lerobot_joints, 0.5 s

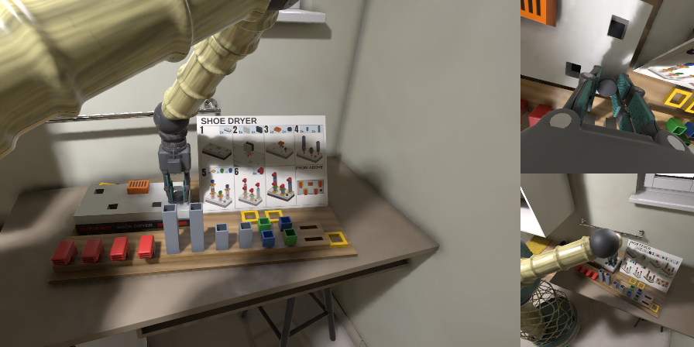R joints 113 25 37 104 -74 -46 34, 723 -127 108, 1 1 -100, 48 -88 0, 29. Torso joints 712. Camera 72 -561 633, 83 24 -51, 32 -95 6
{"j1.pos": 113.5, "j2.pos": 25.2, "j3.pos": 37.5, "j4.pos": 103.6, "j5.pos": -74.1, "j6.pos": -45.7, "j7.pos": 33.6, "grip.pos": 26, "t1.pos": 712.1}

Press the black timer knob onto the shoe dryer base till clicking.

{"j1.pos": 113.3, "j2.pos": 25.0, "j3.pos": 37.0, "j4.pos": 103.8, "j5.pos": -75.1, "j6.pos": -44.5, "j7.pos": 34.4, "grip.pos": 18, "t1.pos": 712.1}
